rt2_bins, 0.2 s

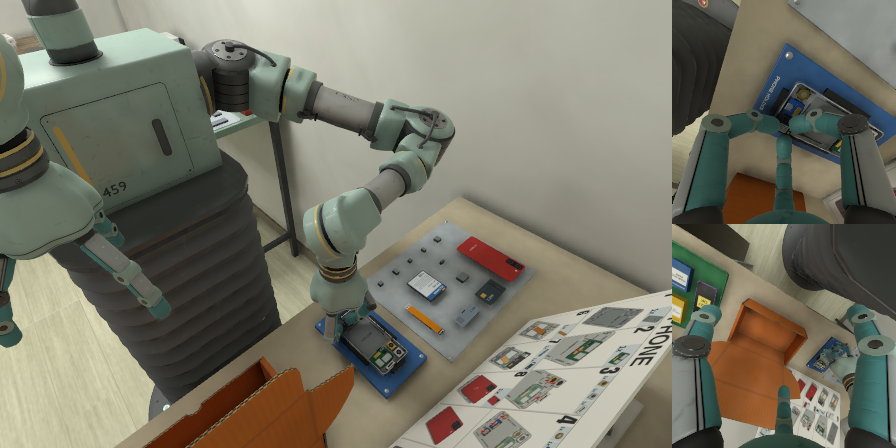R 312 -120 299, 0 0 -100, 0 100 0, 142, tips 0 -82 147, 71 41 147, -71 41 147. L 387 160 22, 0 0 -100, 50 87 0, 14, tips 0 15 133, 12 -7 132, -14 -8 133. Base. Camera 684 -86 608, -57 48 -66, 67 75 -4

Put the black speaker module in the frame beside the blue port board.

0 128 128 128 128 128 128 0 128 128 128 128 128 128 128 128 128 128 128 125 128 128 130 255 128 128 128 128 128 128 128 128 127 128 128 128
